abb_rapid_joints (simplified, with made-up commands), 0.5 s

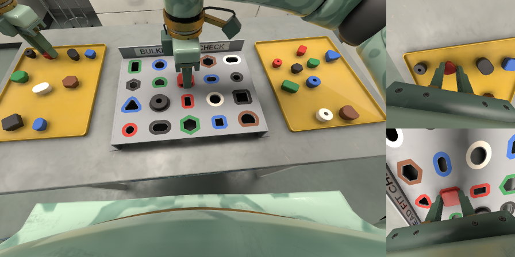R joints 105 13 -83 99 -129 119 133, 468 4 59, 0 1 -100, -100 -6 0, 35. L joints 101 51 -81 65 124 -116 33, 616 431 27, -1 0 -100, -33 -95 0, 26. Torso joints 199. Base. Head -2 66. Camera 190 -2 358, 41 -2 -91, -4 -100 0
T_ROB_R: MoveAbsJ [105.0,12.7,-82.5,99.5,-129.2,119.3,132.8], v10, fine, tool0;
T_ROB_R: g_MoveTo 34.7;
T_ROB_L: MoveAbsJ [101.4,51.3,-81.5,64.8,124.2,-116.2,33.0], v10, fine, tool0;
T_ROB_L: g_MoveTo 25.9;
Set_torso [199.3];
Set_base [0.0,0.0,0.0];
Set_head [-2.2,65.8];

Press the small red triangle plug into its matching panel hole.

T_ROB_R: MoveAbsJ [105.3,12.7,-82.4,99.4,-129.2,119.4,132.7], v10, fine, tool0;
T_ROB_R: g_MoveTo 44.7;
T_ROB_L: MoveAbsJ [101.3,51.2,-81.5,64.7,124.0,-116.1,32.9], v10, fine, tool0;
T_ROB_L: g_MoveTo 0.1;
